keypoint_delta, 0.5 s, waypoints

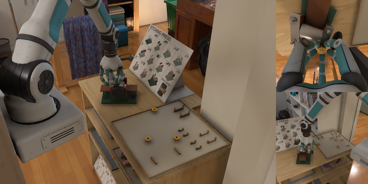R -130 720 1175, 0 100 -1, -58 -1 -81, 32, tips 0 -24 146, 22 -7 147, 14 19 146, -14 20 146, -22 -8 146. Base. Camera 842, 0 55 83, 100 1 0

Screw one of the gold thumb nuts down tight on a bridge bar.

R500499500504500483495501518t500504500i494502500m496496500r502496500l505502500 B500500500
